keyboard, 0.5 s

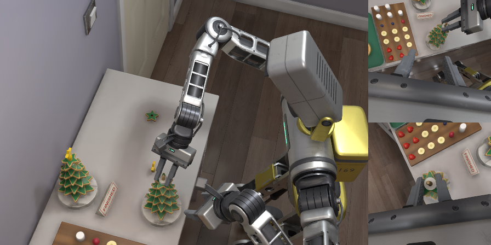R 21 1352 692, -29 82 -50, -87 0 50, 24. L 107 1206 548, -43 82 38, 66 0 75, 55. Base. Camera 1564, 5 84 55, 100 -6 0

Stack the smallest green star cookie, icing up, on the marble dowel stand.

R> d2 r5 w3 z31
